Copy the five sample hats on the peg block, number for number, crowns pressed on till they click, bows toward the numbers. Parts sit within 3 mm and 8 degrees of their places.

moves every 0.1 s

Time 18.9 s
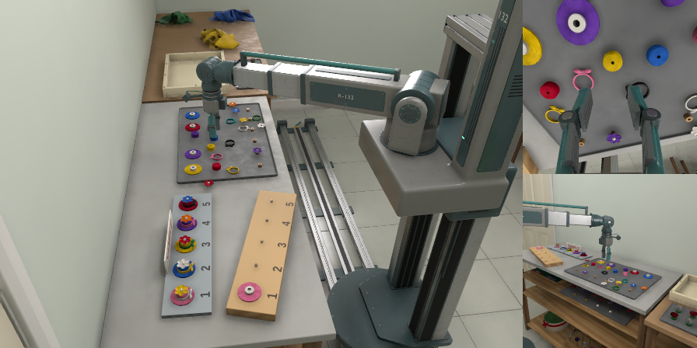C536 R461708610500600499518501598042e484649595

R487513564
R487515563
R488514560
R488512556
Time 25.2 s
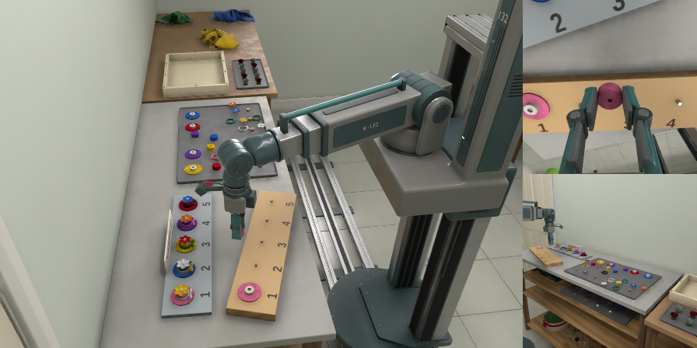C536 R487706474500600501518499598029e509647487

R514500434
R514500435
R513500437
R512500442
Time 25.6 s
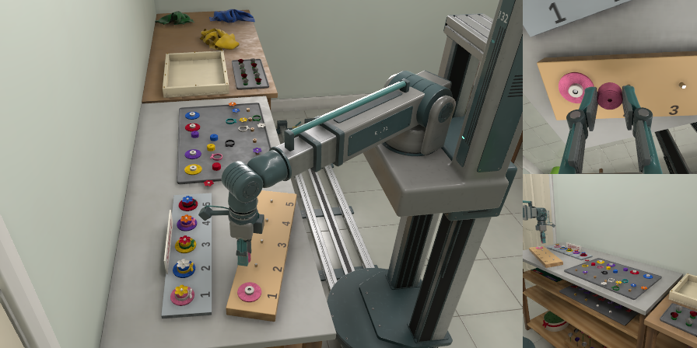C536 R492706452500600501518499598029e512647468

R510500452
R507500463
R504500478
hold
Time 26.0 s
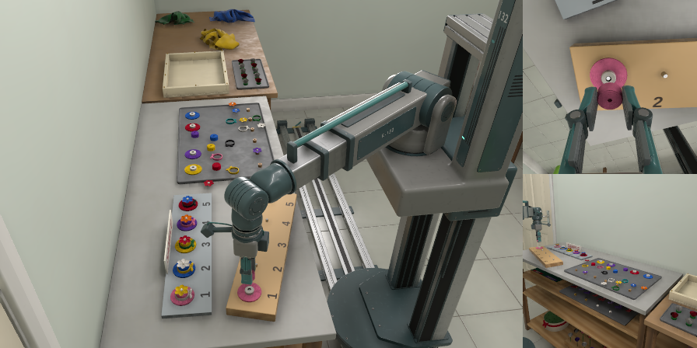C536 R494706439500600500518500598029e513647455

hold
hold
R500511500
R500522500
R500527500
